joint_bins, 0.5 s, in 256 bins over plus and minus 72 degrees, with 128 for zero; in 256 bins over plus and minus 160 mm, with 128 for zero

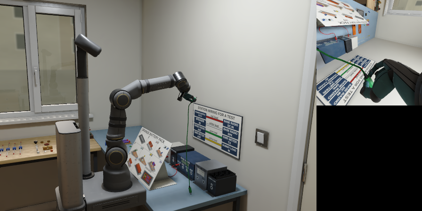R joints 19 -3 16 83 41 56 -121, 532 69 525, 80 -12 -59, 7 99 -11, 5, tips 16 26 90, 17 49 91, 6 38 53. Torso joints 588. Base. Camera -283 -1142 760, 43 88 -18, 90 -44 2

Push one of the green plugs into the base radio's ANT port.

128 128 128 128 128 128 128 0 128 128 128 128 128 128 128 128 128 128 128 128 128
